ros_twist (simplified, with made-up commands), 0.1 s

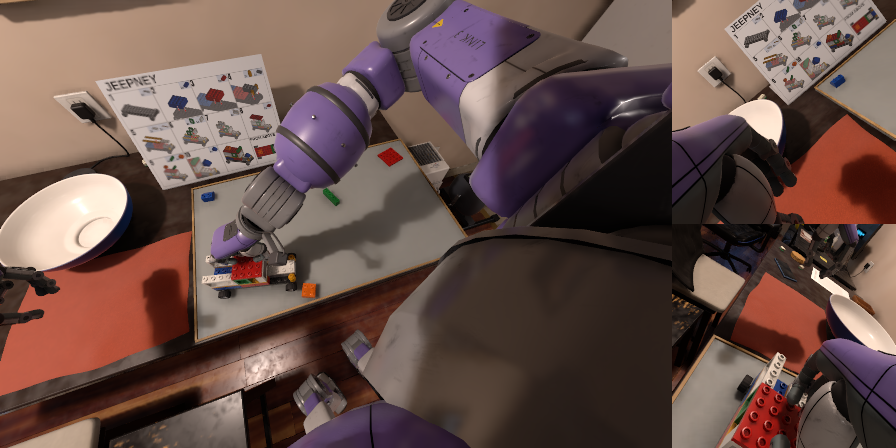R 369 -6 123, 0 0 -100, 57 83 0, 19, tips 17 23 106, 17 71 108, 6 44 74, -10 40 66. L 515 303 176, 0 0 -100, -86 50 0, 24, tips 15 -27 124, 24 -67 126, 7 -66 125, -10 -40 66. Base. Head -41 61. Camera 119 -43 585, 37 -32 -87, -66 -75 0

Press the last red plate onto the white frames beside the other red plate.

right_twist: {linear: {x: 0.011, y: -0.109, z: 0.102}, angular: {x: 0.00, y: 0.00, z: -0.22}}
right_gripper: {position: 0.029}
right_thumb: {thumb_x: -0.010, thumb_y: -0.054, thumb_z: 0.025}
right_index: {index_x: -0.009, index_y: 0.054, index_z: 0.025}
right_middle: {middle_x: 0.000, middle_y: 0.000, middle_z: 0.000}
right_ring: {ring_x: 0.000, ring_y: 0.000, ring_z: 0.000}
left_twist: {linear: {x: 0.000, y: 0.000, z: 0.000}, angular: {x: 0.00, y: 0.00, z: 0.00}}
left_gripper: {position: 0.024}
left_thumb: {thumb_x: 0.000, thumb_y: 0.000, thumb_z: 0.000}
left_index: {index_x: 0.000, index_y: 0.000, index_z: 0.000}
left_middle: {middle_x: 0.000, middle_y: 0.000, middle_z: 0.000}
left_ring: {ring_x: 0.000, ring_y: 0.000, ring_z: 0.000}
cmd_vel: {linear: {x: 0.000, y: 0.000}, angular: {z: 0.00}}
head: {pan: 0.00, tilt: 0.00}
